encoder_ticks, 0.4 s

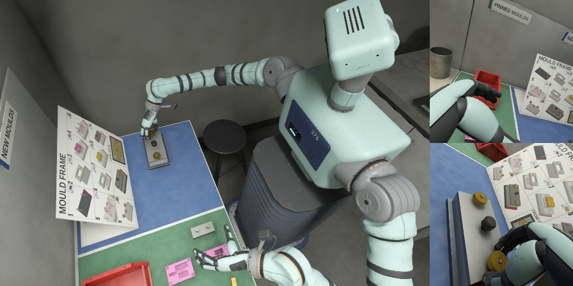R joints 26 54 -11 85 95 -77 -9, 521 -377 863, -1 -1 -100, 79 61 -1, 34, tips 13 16 104, 20 63 105, 5 63 105. L joints 13 54 -9 136 64 -62 113, 438 164 1029, 21 -87 -44, -94 -30 15, 81, tips 13 10 103, 18 -89 104, 3 -89 105. Torso joints 265. Base. Camera 512 307 1682, -23 -54 -81, -94 34 4
2343,2660,1927,3012,3129,1171,1941,34,13,16,104,20,63,105,5,63,105,2199,2660,1947,3592,2779,1347,3332,81,13,10,103,18,-89,104,3,-89,105,265,0,0,2048

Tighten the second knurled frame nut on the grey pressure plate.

2563,2607,1843,2662,3491,759,1434,25,13,21,104,20,58,105,5,58,105,2198,2660,1948,3593,2779,1347,3332,81,13,10,103,18,-89,104,3,-89,105,265,0,0,2048
